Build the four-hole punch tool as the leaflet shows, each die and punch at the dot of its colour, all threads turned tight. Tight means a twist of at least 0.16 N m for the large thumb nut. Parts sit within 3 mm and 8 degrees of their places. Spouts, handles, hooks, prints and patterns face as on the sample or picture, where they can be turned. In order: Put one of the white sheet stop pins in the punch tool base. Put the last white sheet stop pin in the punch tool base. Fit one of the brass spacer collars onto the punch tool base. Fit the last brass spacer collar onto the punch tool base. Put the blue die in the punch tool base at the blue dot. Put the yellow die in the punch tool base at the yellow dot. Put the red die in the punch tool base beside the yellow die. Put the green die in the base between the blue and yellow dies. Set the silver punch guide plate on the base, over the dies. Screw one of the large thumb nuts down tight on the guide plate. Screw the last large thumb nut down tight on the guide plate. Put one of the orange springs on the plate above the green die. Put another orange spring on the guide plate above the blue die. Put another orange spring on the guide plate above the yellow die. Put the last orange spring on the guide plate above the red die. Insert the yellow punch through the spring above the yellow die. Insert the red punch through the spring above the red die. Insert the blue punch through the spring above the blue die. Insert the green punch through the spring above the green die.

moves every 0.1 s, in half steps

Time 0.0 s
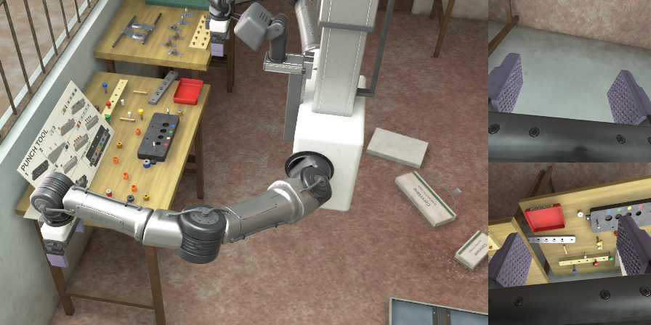C544 R484775675500600500483500401094e551744718 L400782470500600500484500401094e479749455

hold
R500496500 L500496500
R500486500e500486500 L500486500e500486500
R500472500e500470500 L500472500e500472500
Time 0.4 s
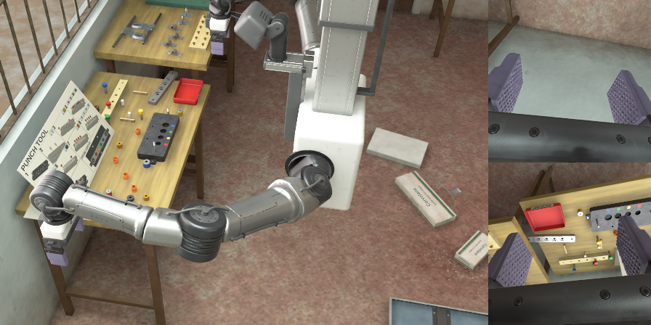C544 R484773675500600500483500401094e551743718 L400779470500600500484500401094e479748455

R500460500e500460500 L500460500e500460500
R500452500e498456499 L500452500e499456502
R500448500e498454499 L500448500e499454502
R500450500e498454499 L500450500e499454502
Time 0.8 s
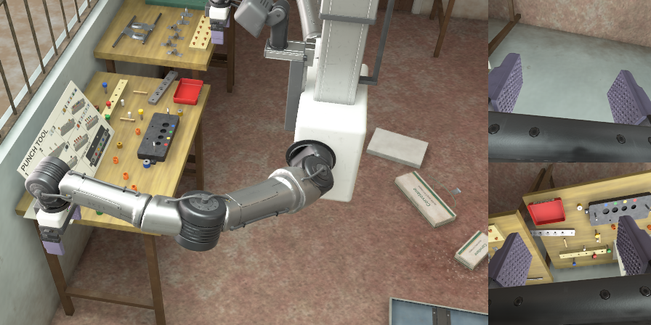C544 R484764675500600500483500401094e551734718 L400770470500600500484500401094e479738455

R500456500e500456500 L500456500e500456500
R500460500e500458500 L500460500e500458500
R500462500e500460500 L500462500e500460500
R500462500e500460500 L500460500e500460500
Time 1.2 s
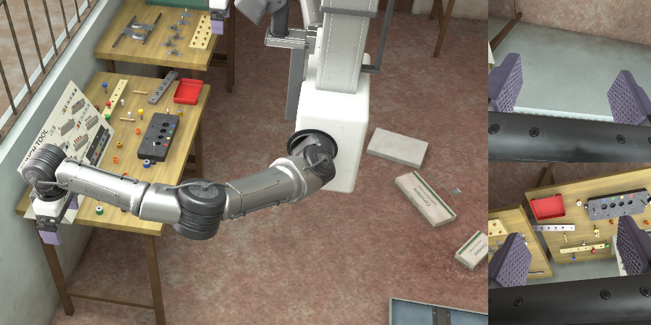C544 R484753675500600500483500401094e551725718 L400760470500600500484500401094e479729455

R500458500e500458500 L500458500e500458500
R500458500e500458500 L500460500e500458500
R500460500e500460500 L500460500e500460500
R500460500e500460500 L500460500e500460500
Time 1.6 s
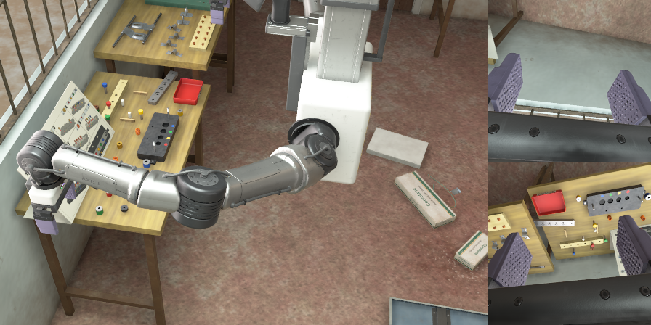C544 R484744675500600500483500401094e551716718 L400751470500600500484500401094e479720455

R500466500e499462502 L500464500e500462500
R500476500e501468503 L500476500e499468497
hold
R500498500
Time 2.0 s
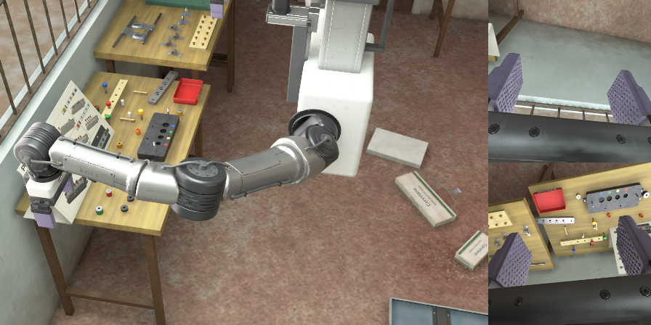C544 R484740675500600500483500401094e552709718 L400747470500600500484500401094e479714455

L500500500
hold
hold
hold
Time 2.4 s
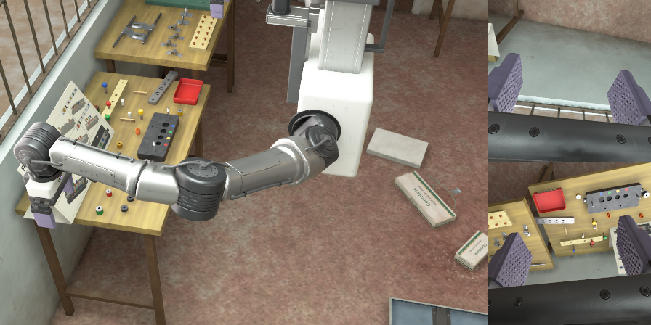C544 R484740675500600500483500401094e551709718 L400747470500600500484500401094e479714455

B500499505
B500496513
B500494523
B500491532
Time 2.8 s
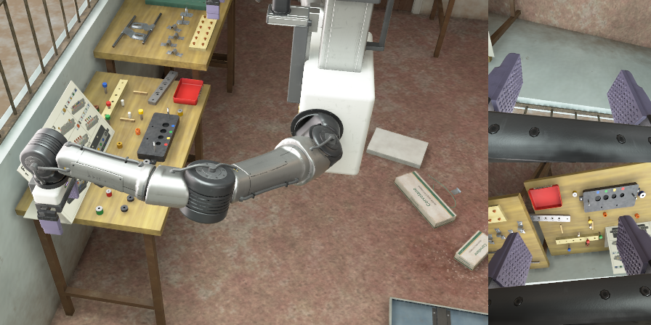C544 R479740673500600500488500401094e546709719 L405747464500600500488500401094e483714454

B500489540
B499486548
B498484556
B497482563
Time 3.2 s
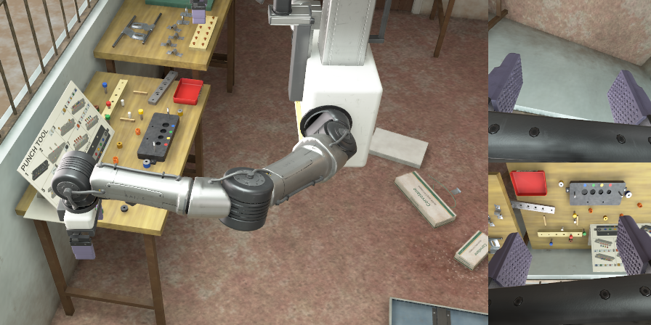C544 R466740665500600500504500400094e527709721 L425747447500600500504500400094e502714449

B497480568
B495478573
B493477576
B492477579
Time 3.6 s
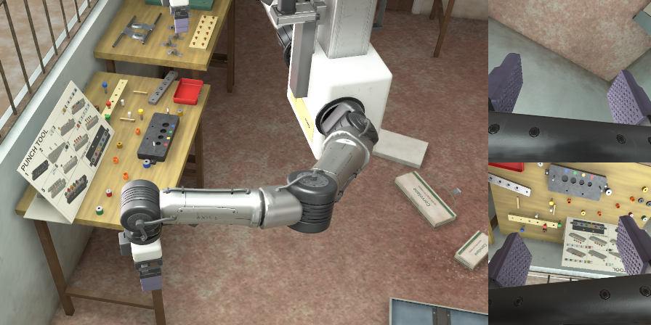C544 R451740651500600500526500403094e499709719 L460747429500600500526500403094e534714448

B491477581
B489477582
B487478581
B486480579
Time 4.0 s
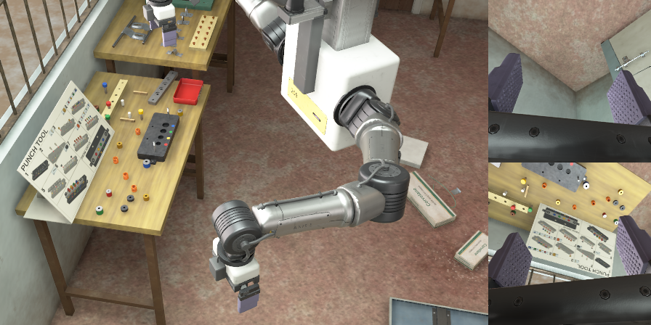C544 R442740632500600500549500413094e471709709 L504747419500600500549500413094e571714455

B486482576
B486483572
B486485568
B487488563
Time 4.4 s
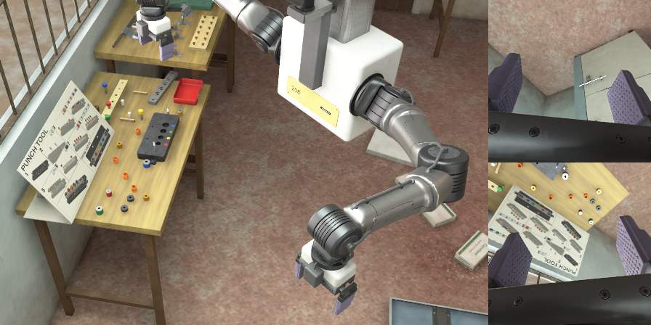C544 R440740613500600500566500425094e451709695 L546747419500600500566500425094e604714469

B488490556
B489491548
B491493540
B493496532
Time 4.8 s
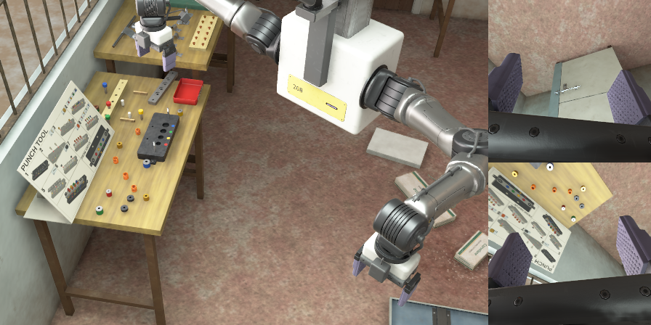C544 R441740601500600500576500435094e440709682 L574747423500600500576500435094e625714482

B495497523
B497498513
hold
hold
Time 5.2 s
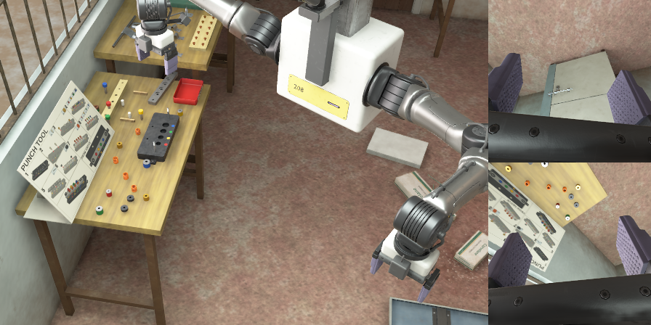C544 R442740598500600500578500438094e438709678 L580747424500600500578500438094e632714486

hold
hold
hold
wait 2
R499500497
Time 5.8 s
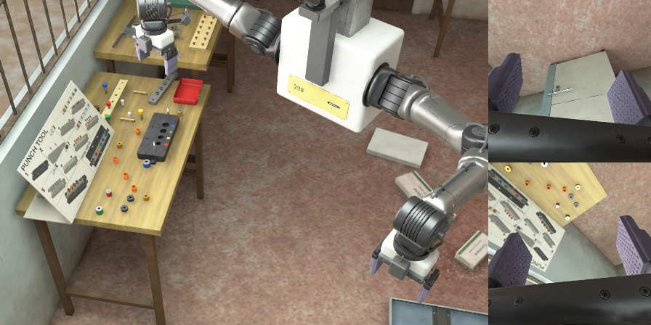C544 R442740598500600500578500437094e438709678 L580747424500600500578500438094e632714486

R500502496
R500504496
R501504494e494508495
R500506491500498500500e493510492
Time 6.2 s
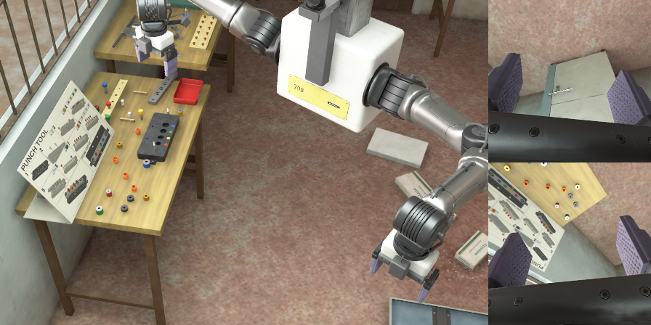C544 R442741597500600500578500437094e437710677 L580747424500600500578500438094e632714486

R498506490498498499500e494508493
R499506488498498499500e493508490
R499508488e492510490
R500510487498498499500e491512487
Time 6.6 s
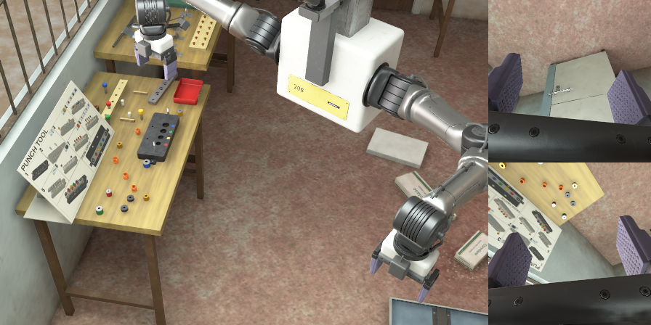C544 R442742594500600499579499439094e436712674 L580747424500600500578500438094e632714486

R499510484e491512487
R499512484498498499500e490514484
R499514482498498499500e490516484
R499514482499498497500e489518486
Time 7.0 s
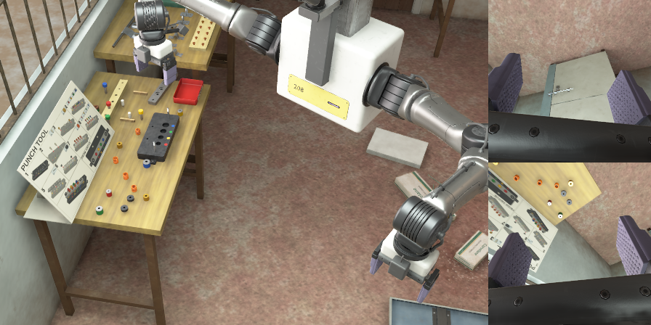C544 R442745591501600498580498440094e433715671 L580747424500600500578500438094e632714486

R500516480497498497500e488522483
R498516479e488522483
R498518479496500498500e488524483
R498520479495500496500e489526482
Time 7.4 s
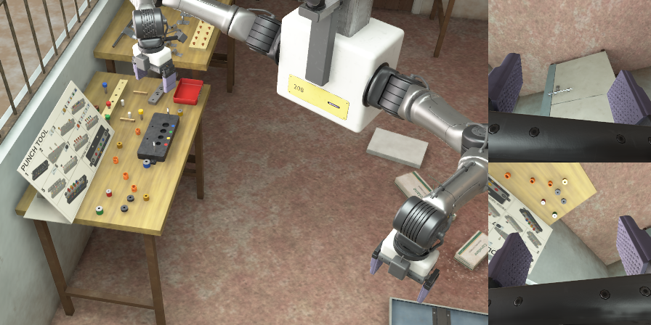C544 R441748586503600496580495441094e431719667 L580747424500600500578500438094e632714486

R497522479495500496500e488532483
R497524479495500496500e489532486
R498524479495500496500e490532484
R498524479495500496500e490534484
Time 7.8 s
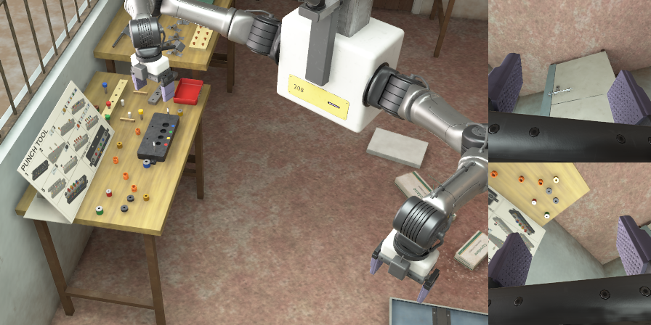C544 R441753582506600493580491441094e428726664 L580747424500600500578500438094e632714486

R498526481496500494500e491538482
R495528482494502493500e492538488
R495530482494504493500e493544492
R494530484494504493500e493546490
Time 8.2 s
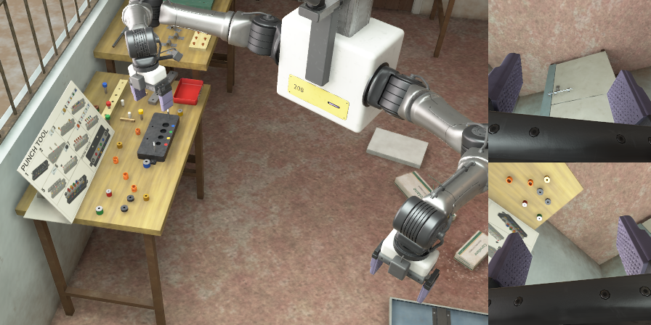C544 R440759578511599489579484440094e426735661 L580747424500600500578500438094e632714486

R494532484494504493500e495544491
R493534486494506493500e496548494
R492536490495508491500e499550497 Le500500500
R488536492495508491500e501548503
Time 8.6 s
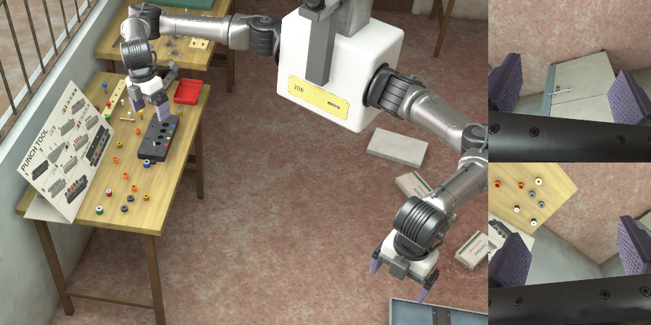C544 R439767575517597485575478437094e426745660 L580747424500600500578500438094e632714486

R487536494494510493500e503552503
R487538499495510491500e505556504
R487542500495512491500e507552510
R483542503495514491500e508550510
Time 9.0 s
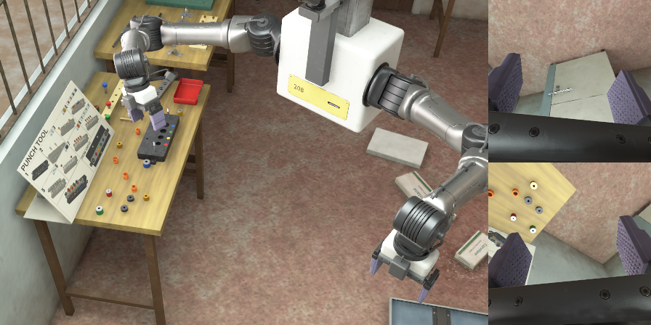C544 R436775574521596480568471433094e427756661 L580747424500600500578500438094e632714486

R481542509497514492500e510548516
R479544512497514492500e513548519
R478544514497516492500e515548520
R476546518499518493500e517546525
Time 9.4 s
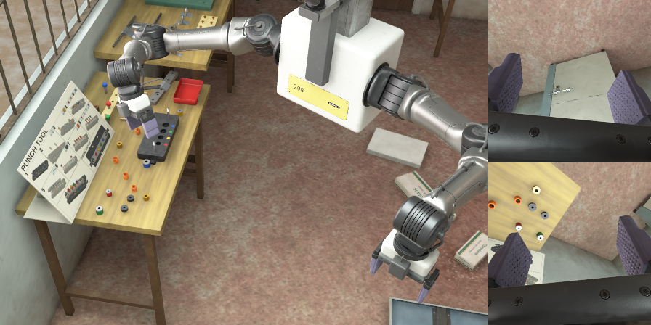C544 R432783576525594475559465427094e429767665 L580747424500600500578500438094e632714486

R476548524501518494500e519544526
R476546528501518494500e520540529
R476546533501520494500e521538530
R474548537503520495500e524538533
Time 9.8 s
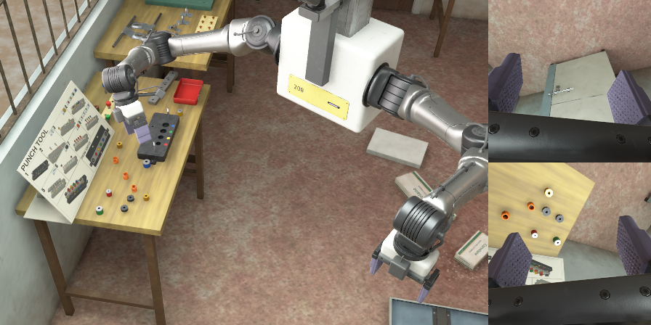C544 R426795582526592471545462419094e434776671 L580747424500600500578500438094e632714486

R473548540503520495500e526536534
R473546545503520497500e527532537
R473546549505522498500e527528537
R475544554506522496500e528524539
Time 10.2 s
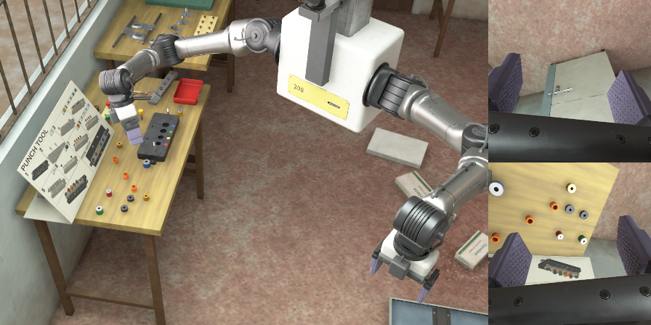C544 R420805592524592470530463412094e440783679 L580747424500600500578500438094e632714486

R476544557506520496500e528520539
R475542559507520499500e528516539
R475540563509522500500e528512539
R477536564509522500500e529508542
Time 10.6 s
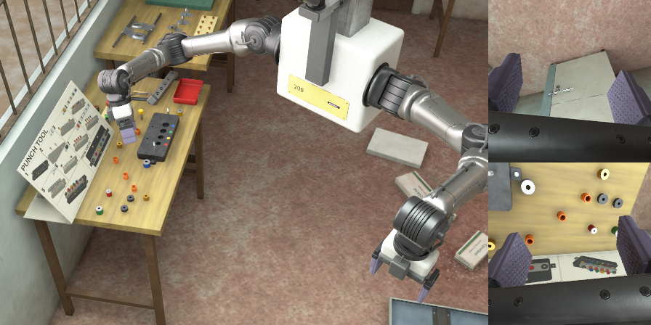C544 R414814605521593471515467407094e446787688 L580747424500600500578500438094e632714486

R478532567508520502500e530506540
R480530568508518502500e528504539
R481528570510518502500e526500539
R482524571510518502500e525496536
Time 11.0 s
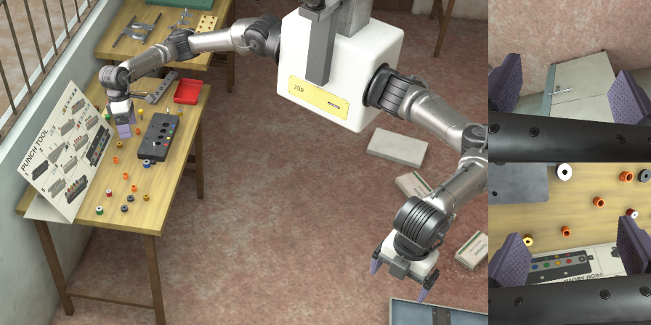C544 R411820618517595473503472404094e452788696 L580747424500600500578500438094e632714486

R482520571512518503500
R483518569512518503500
R486514568512516503500
R487512567510514502500e521490530
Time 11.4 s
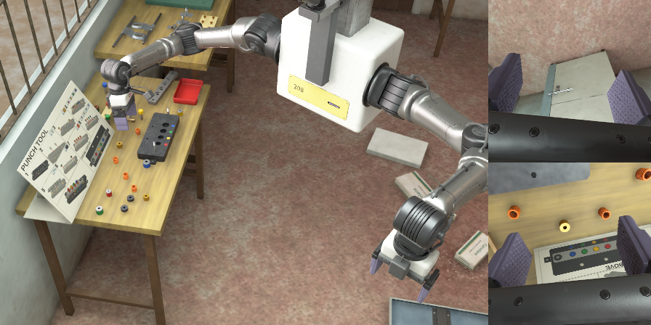C544 R407825635511597480489481402094e458786704 L580747424500600500578500438094e632714486

R488510563510514502500e520486529
R489506561512512503500e518484528
R490504559512512503500e517484525
R489502557509512504500e516486523
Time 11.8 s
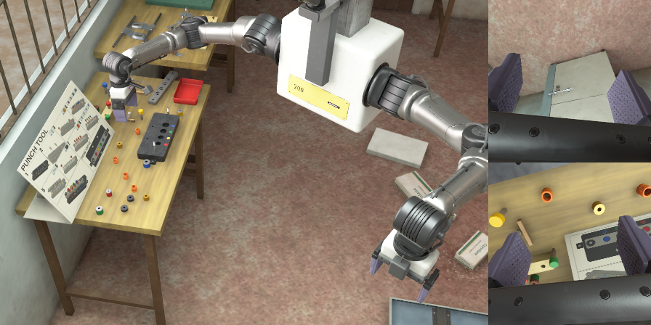C544 R404826649507599486480488403094e462783710 L580747424500600500578500438094e632714486

R491500553509510504500e517488521
R493500549509508504500e513486519
R495498544509508504500e511484518
R494496541507508503500e510486516
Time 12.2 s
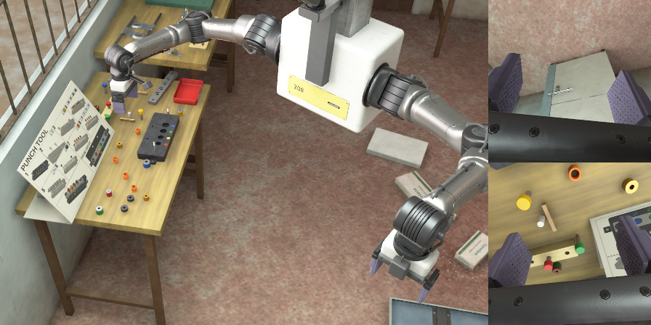C544 R403826659504600492474493404094e465780714 L580747424500600500578500438094e632714486

R494496537508508502500e509488513
R496496533508506502500e508488510
R496496527505504503500e508488510
R497496525504504502500e507490510
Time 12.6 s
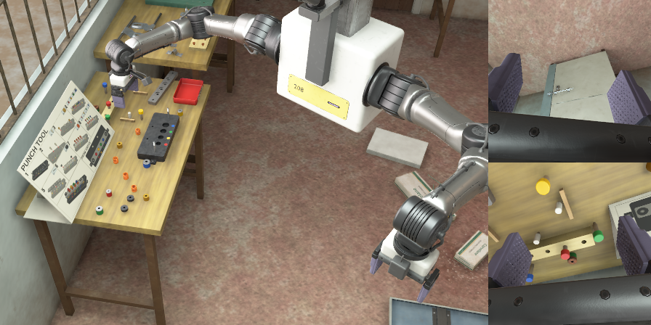C544 R402825667502600497469498405094e467778717 L580746424500600500578500438094e632714486

R497498521504504502500e506494507
R497498516504504502500e504494506
R499498511
R499498506502500501500
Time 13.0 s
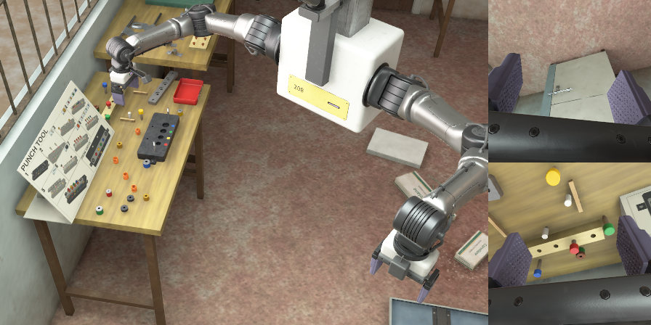C544 R401824671500600499467500406094e468777718 L580747424500600500578500438094e632714486

hold
hold
R500500500500500500460
R500500500500500500460
R500500500500500500460
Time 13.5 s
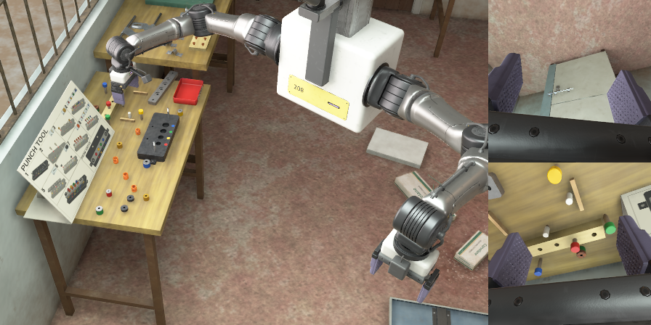C544 R401824671500600500467500406094e468776718 L580747424500600500578500438094e632714486

hold
R500500500500500500460
R500500500500500500460
R500500500500500500460
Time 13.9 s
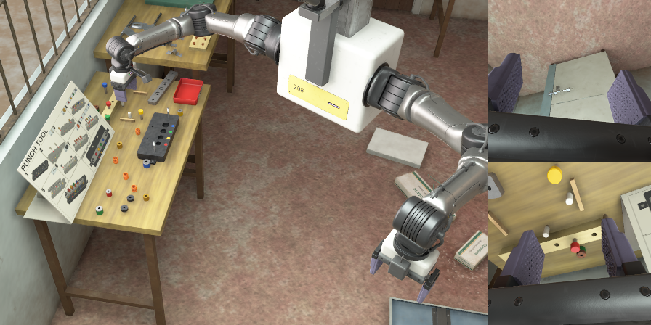C544 R401824671500600500467500406059e468776718 L580747424500600500578500438094e632714486

R500500500500500500463
hold
hold
hold
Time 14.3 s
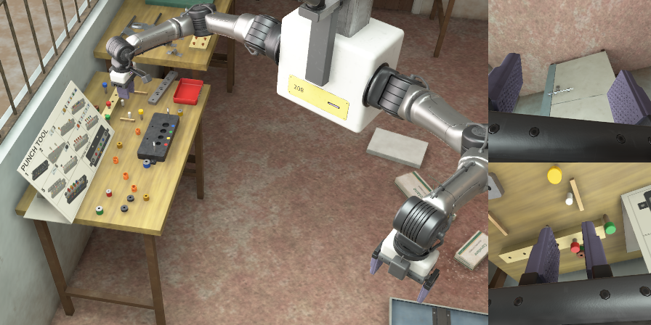C544 R401824671500600500467500406027e468776718 L580747424500600500578500438094e632714486

hold
hold
R500510500
R500528500
R502552501
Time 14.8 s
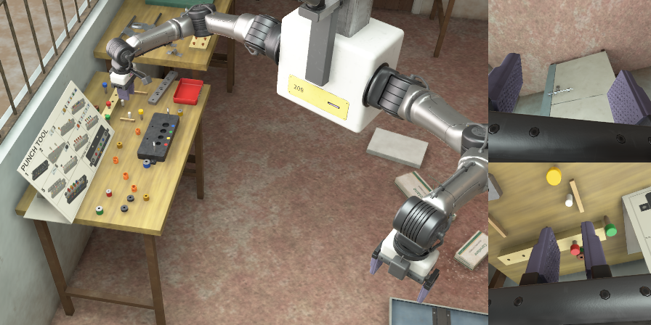C544 R401827671500600500467500406027e468777718 L580747424500600500578500438094e632714486

R502574501
R500580500
R500572500
R500556500
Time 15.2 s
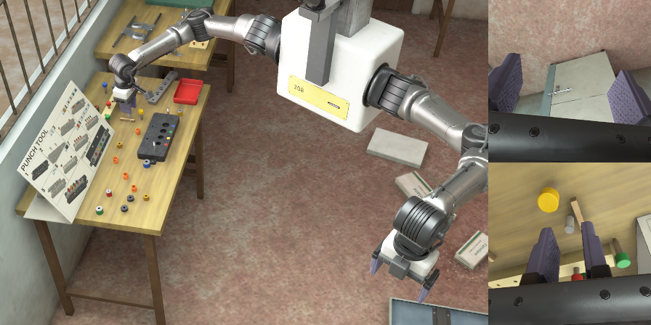C544 R401843671500600500467500406027e467780716 L580747424500600500578500438094e632714486

R499544502
R500528500
R500512500
hold
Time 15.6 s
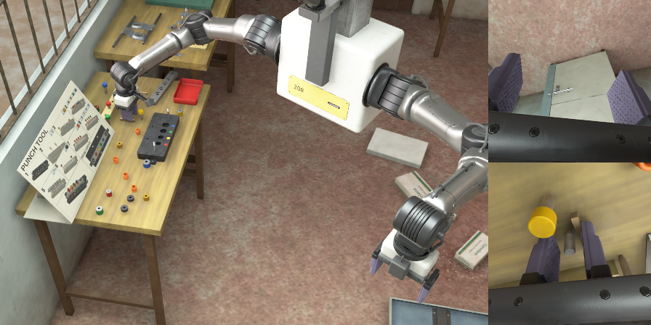C544 R401850671500600500467500406027e467782715 L580747424500600500578500438094e632714486

R500498500500502500473
hold
R500500500500500500500
hold
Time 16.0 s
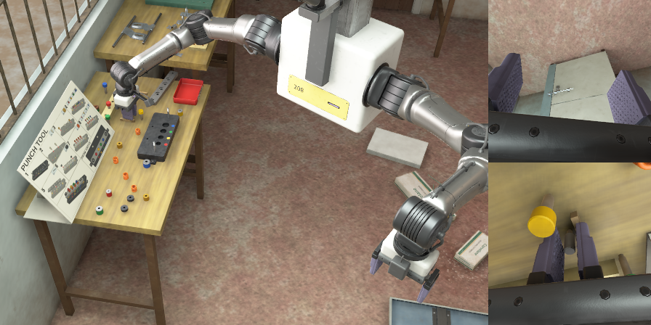C544 R401849671500600500466500406012e467782715 L580747424500600500578500438094e632714486

hold
hold
hold
R500488500
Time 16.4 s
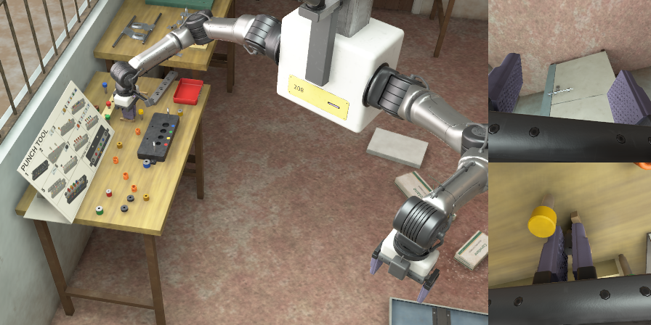C544 R401849671500600500466500406009e467782715 L580747424500600500578500438094e632714486

R500472500
R502456496
R507446490
R519448469
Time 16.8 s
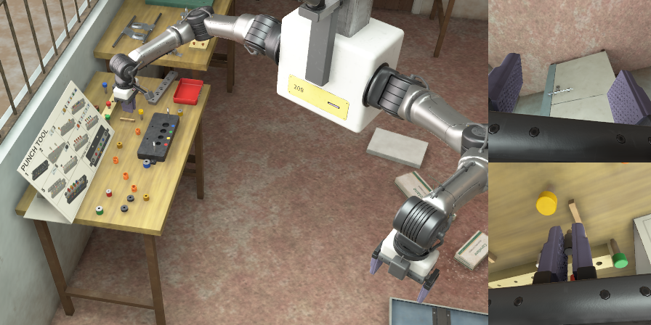C544 R402839670500600500466500406009e467779717 L580747424500600500578500438094e632714486

R535458443
R545474422e491502491
R553490410
R554502406
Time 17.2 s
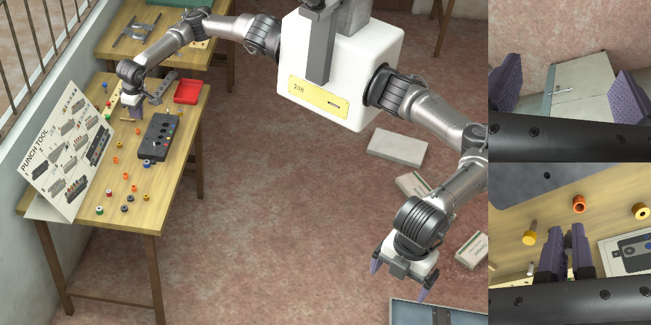C544 R411835655500600500466500406009e465778715 L580747424500600500578500438094e632714486

R555512411
R545518426
R531520448
R516518470
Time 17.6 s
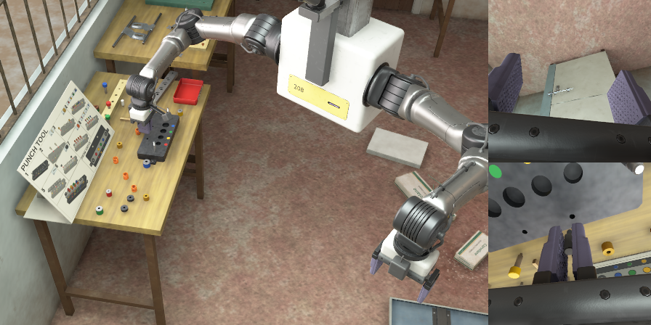C544 R421838639500600500466500406009e459778710 L580747424500600500578500438094e632714486

R508514488
R503510499
R499508502
hold
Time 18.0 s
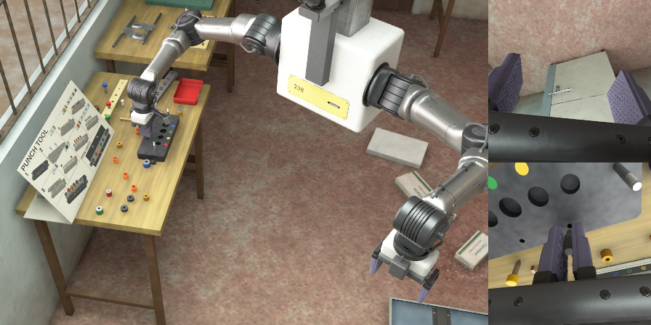C544 R421840638500600500466500406009e458779709 L580747424500600500578500438094e632714486

R498504499
hold
hold
hold
R502504501
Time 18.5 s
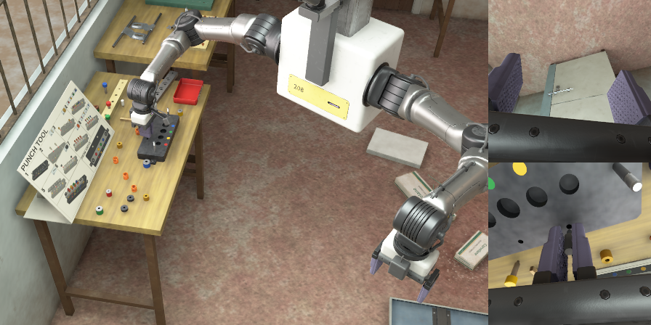C544 R421841638500600500466500406009e458779709 L580747424500600500578500438094e632714486

R502508501
R502510501
R500508500
R500506500
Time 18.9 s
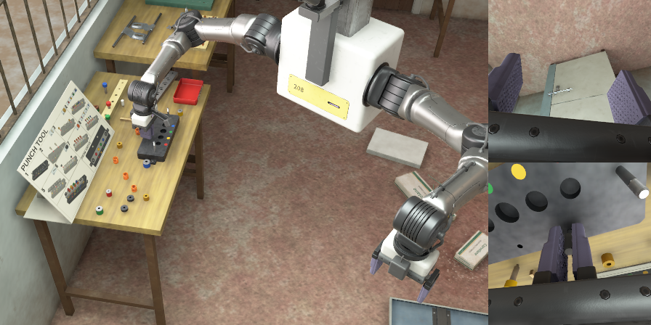C544 R421843638500600500466500406009e458780709 L580747424500600500578500438094e632714486

R500508500
R500514500
R502518501e505514498
R502518501
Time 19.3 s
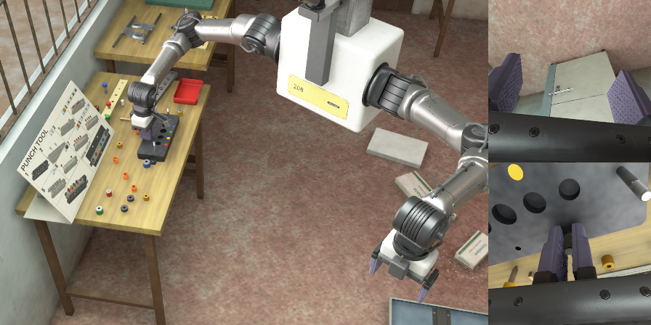C544 R421844638500600500466500406009e459781708 L580747424500600500578500438094e632714486

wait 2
R502516501
R502520501
R502524501
R502526501
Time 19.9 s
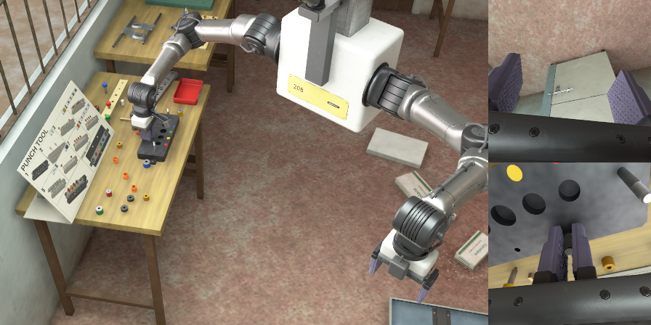C544 R421845638500600500467500406009e459781708 L580747424500600500578500438094e632714486

R502528501
R502530501
R502530501
hold
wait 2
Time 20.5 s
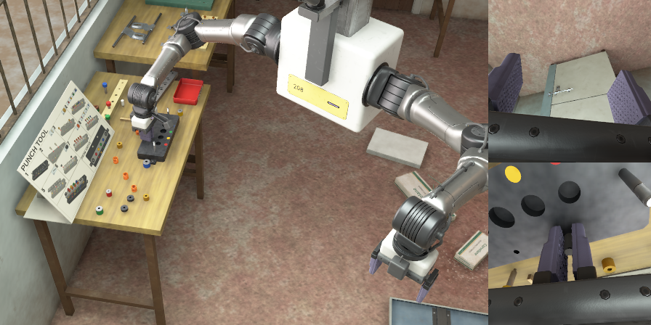C544 R421845638500600500467500406009e459782708 L580747425500600500578500438094e632714486

R502516501
R502504501500500500510
R502500501
hold
